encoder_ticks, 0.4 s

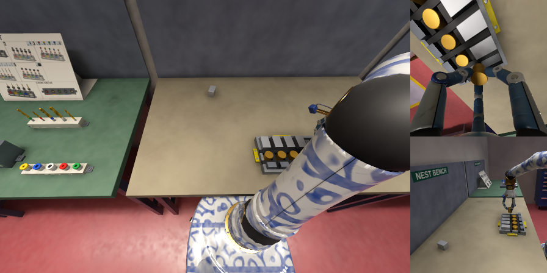R joints 17 5 -31 108 3 69 9, 316 -271 957, -1 1 -100, 52 -86 -1, 26, tips 0 -20 146, 19 10 146, -19 11 146. Torso joints 403. Base. Head 0 55. Camera 11 151 1416, 57 0 -82, 0 -100 0
2243,2107,1691,3272,2082,2830,2154,26,0,-20,146,19,10,146,-19,11,146,403,0,0,2048,2048,2675

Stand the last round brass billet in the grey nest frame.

2269,2098,1671,3316,2073,2799,2107,12,0,-9,141,4,2,139,-3,3,138,403,0,0,2048,2047,2674
